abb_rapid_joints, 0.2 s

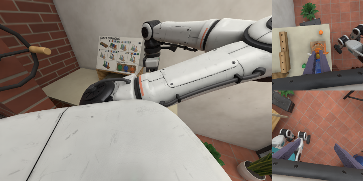R joints 18 109 14 128 -55 102 -138, 264 -352 298, 0 0 -100, 0 -100 0, 128. L joints 112 -12 80 125 70 97 39, 261 458 241, 15 -7 -99, -44 -90 0, 14. Torso joints 311. Base. Head 79 38. Camera 86 85 532, 15 77 -62, 98 -19 0
T_ROB_R: MoveAbsJ [18.0,108.8,14.0,128.4,-54.8,102.3,-138.4], vmax, fine, tool0;
T_ROB_R: g_MoveTo 128.0;
T_ROB_L: MoveAbsJ [111.7,-11.5,79.9,125.4,70.4,96.7,38.9], vmax, fine, tool0;
T_ROB_L: g_MoveTo 14.2;
Set_torso [311.2];
Set_base [0.0,0.0,0.0];
Set_head [79.1,38.3];

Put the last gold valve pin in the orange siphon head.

T_ROB_L: MoveAbsJ [111.4,-11.7,79.8,125.1,70.3,96.7,39.3], vmax, fine, tool0;
T_ROB_L: g_MoveTo 28.2;
Set_base [-0.1,0.0,0.0];
